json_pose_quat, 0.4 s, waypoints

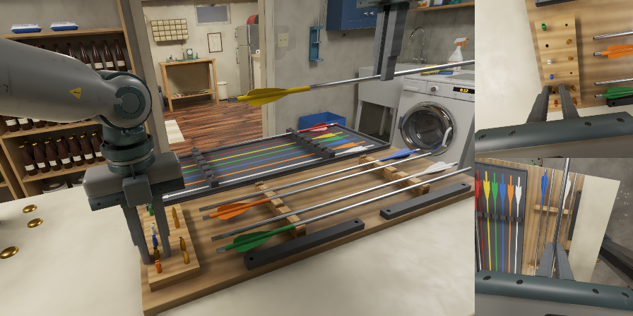R 503 -399 285, -1 0 -100, -98 21 1, 8. L 578 77 51, 0 0 -100, -21 -98 0, 24. Base. Camera 202 128 373, 78 -47 -42, -54 -84 -7
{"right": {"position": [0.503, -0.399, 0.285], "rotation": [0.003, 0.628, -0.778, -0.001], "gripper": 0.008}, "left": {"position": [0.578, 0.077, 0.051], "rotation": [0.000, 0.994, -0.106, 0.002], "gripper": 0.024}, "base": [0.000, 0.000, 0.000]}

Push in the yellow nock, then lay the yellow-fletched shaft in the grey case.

{"right": {"gripper": 0.000}, "left": {"position": [0.577, 0.077, 0.052], "gripper": 0.000}}
